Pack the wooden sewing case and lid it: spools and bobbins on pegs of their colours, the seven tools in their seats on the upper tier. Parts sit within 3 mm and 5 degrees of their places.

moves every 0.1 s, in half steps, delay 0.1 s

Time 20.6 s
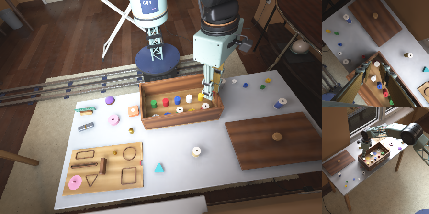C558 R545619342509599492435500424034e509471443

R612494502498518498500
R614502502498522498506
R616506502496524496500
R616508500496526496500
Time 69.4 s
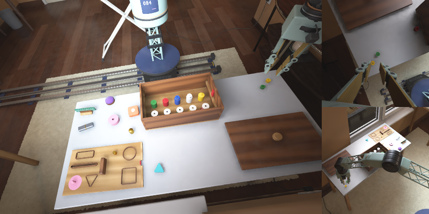C558 R621640380498600501408498540035e561495459

R500526498
R498516498
R498506500
hold
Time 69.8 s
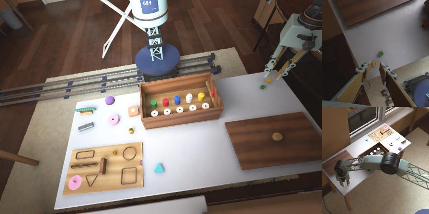C558 R621644380499600501408499540035e561497458

hold
R500510500
R500522500
R500534500
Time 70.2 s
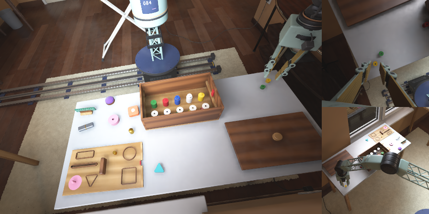C558 R621646380500600500408499540035e561498458

R500534500
R498524500
R500514500498500498479
R500504500
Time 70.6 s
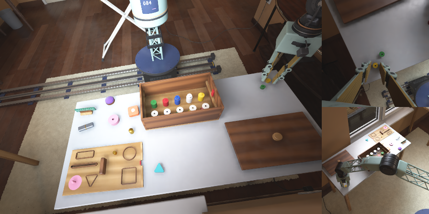C558 R621651380499600501408499540035e561501457

hold
R500504500
R500502500
hold
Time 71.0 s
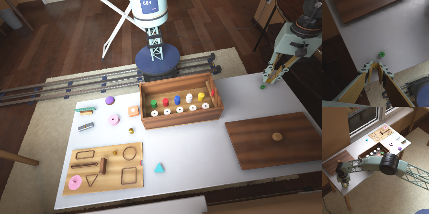C558 R621651380500600500408500540020e561500457

R500502500500500500492
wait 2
R498490500
R494476498
R476456493500504500500
R451446488502508502500
